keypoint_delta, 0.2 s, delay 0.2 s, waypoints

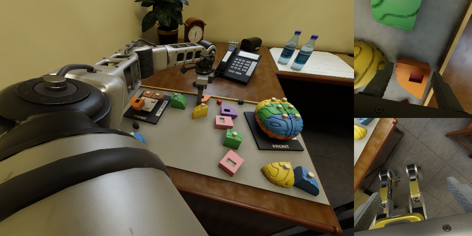R 307 127 -64, 0 100 0, 58 0 -81, 110. L 109 429 582, 0 100 0, 18 0 98, 63. Base. Head 54 45. Camera 1230, 0 71 71, 100 0 0

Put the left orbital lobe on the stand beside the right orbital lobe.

R500500501 L500513500502501504499501495 B499500500
